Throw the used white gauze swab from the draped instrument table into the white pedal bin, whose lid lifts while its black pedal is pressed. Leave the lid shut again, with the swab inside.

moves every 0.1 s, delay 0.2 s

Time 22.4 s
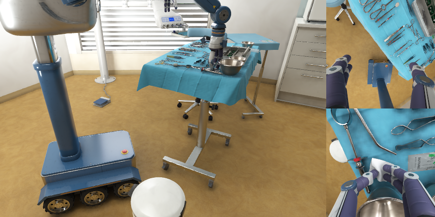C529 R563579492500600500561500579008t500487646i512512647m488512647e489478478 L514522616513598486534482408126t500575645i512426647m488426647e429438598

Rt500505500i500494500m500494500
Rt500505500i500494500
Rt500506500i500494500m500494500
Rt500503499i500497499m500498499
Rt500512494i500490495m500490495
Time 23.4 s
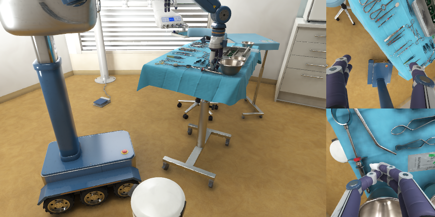C529 R563579492500600500561500579000t500493646i512504647m488504647e489478478 L514522616513598486534482408126t500575645i512426647m488426647e429438598

R487497498
R487487499
R488475499500501501500
R486467497499502501500
R484461487498504503500
R482462476497508505500
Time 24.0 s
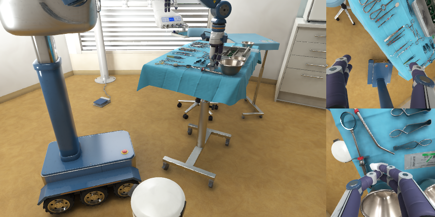C529 R562572493500600500561500579000t500493646i512504647m488504647e487472478 L515522616512598486534482408126t500575645i512426647m488426647e429438598

R479473464496512507500
R477483456494514508500
R476494453493515509500
R475504455493515509500
R475515457493514508500
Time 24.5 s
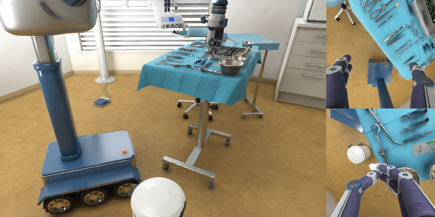C529 R554555479492600495573510567000t500493646i512504647m488504647e482459469 L514522616512598486534482408126t500575645i512426647m488426647e429438598

R475524460492513508500
R475532466492511507500
R476537472493509506500
R476541476493507506500
R476541479494506505500
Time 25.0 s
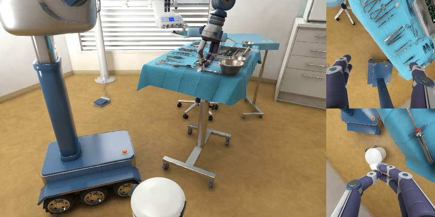C529 R541565458475596487584528546000t500494646i512504647m488504647e484463457 L514522616512598486534482408126t500575645i512426647m488426647e429438598

R475542481494505505500
R474543483494503504500
R474542484495502503500
R473542485495502503500
R472541485494502503500
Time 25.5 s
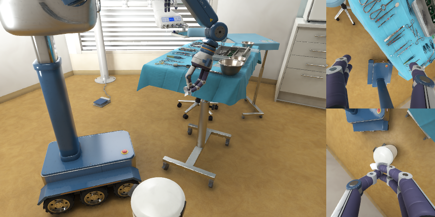C529 R529588447463591480585542533000t500494646i512504647m488504647e488477455 L514522616513598486534482408126t500575645i512426647m488426647e429438598

R471541485493501503500
R470539485493500503500
R468539485493500503500
R468537486493499503500
R467536486493498503500
